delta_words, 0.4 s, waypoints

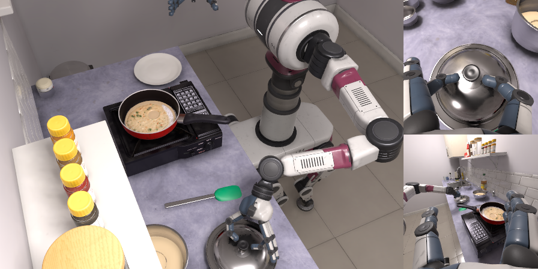R -33 798 1230, 0 7 -100, -100 0 0, 126, tips 0 -75 145, 23 74 147, 0 74 147, -23 74 147. L 116 1118 525, -32 65 -69, -87 8 48, 39, tips 0 29 129, 23 -94 136, 0 -27 131, -23 -92 137. Camera 1176, 0 77 64, 100 0 0

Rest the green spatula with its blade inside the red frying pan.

R right 0 tipaway 0 L left 9 up 39 away 44 tipaway 3 cw 3 tipright 4 open 1t500500500i500492493m500500500r500490492
